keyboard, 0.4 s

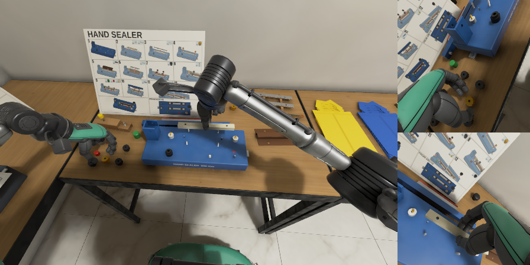R 17 378 329, 0 99 -12, 6 12 99, 11, tips 15 34 124, 23 60 125, 6 60 125, -10 43 55, -22 42 51. L -306 452 268, -12 98 -17, -58 -21 -79, 33, tips 15 -23 124, 23 -71 125, 6 -71 125, -10 -40 66, -22 -39 59. Base. Head 4 43. Camera 495, -1 79 62, 100 1 0

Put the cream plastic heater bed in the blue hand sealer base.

R> a7 f34 w1 x11
